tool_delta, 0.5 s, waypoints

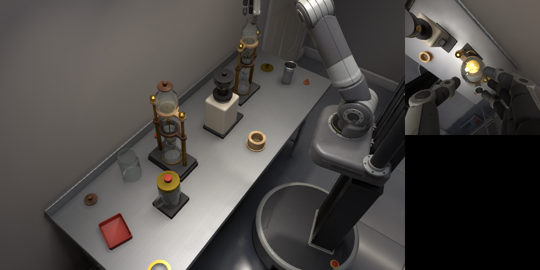R 238 791 1386, -2 100 4, -5 -4 100, 60, tips 0 -39 176, 30 32 177, 0 44 179, -30 33 177. Base. Camera 2064, 1 77 64, 100 -1 0

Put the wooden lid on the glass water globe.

R532414437502501454511t500490500i500513501m500502499r500512500 B500500500
